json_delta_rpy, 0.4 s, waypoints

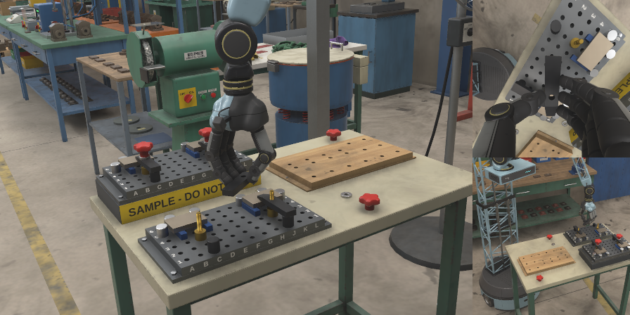R 638 357 141, 0 0 -100, 98 18 0, 20, tips 0 -21 174, 30 21 177, 0 22 178, -30 21 177. Camera -29 1169 570, 60 -72 -35, -78 -63 -6

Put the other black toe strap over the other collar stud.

{"arm": {"position": {"x": 22.5, "y": 71.5, "z": -6.4}, "rotation": {"roll": 0.2, "pitch": 0.1, "yaw": 38.4}, "grip": 0.03, "thumb": {"thumb_x": 0.0, "thumb_y": 19.4, "thumb_z": -8.1}, "index": {"index_x": 0.0, "index_y": -12.5, "index_z": -4.7}, "middle": {"middle_x": 0.0, "middle_y": -13.2, "middle_z": -4.5}, "ring": {"ring_x": 0.0, "ring_y": -11.4, "ring_z": -3.8}}}
